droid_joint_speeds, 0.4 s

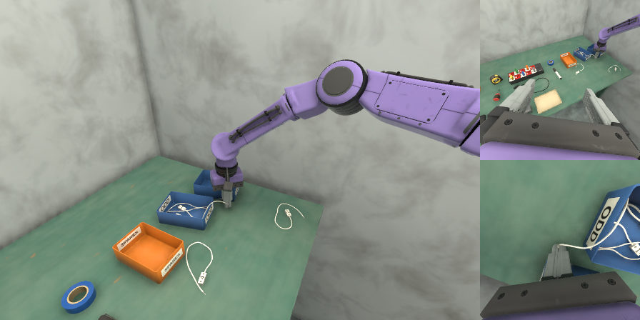R joints 111 60 10 57 -22 -59 69, 448 -655 22, 1 -1 -100, 99 10 1, 0. L joints 127 51 71 121 101 34 -15, 488 5 402, 40 -75 -52, -92 -35 -19, 94. Torso joints 778. Camera 516 -58 540, -16 -85 -51, -98 18 0

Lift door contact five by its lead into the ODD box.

[0.63, 0.02, -0.32, 0.30, -0.34, 0.06, -0.13, 1.00, -0.01, -0.01, 0.00, -0.01, 0.00, 0.00, 0.00, 0.00, 0.000]
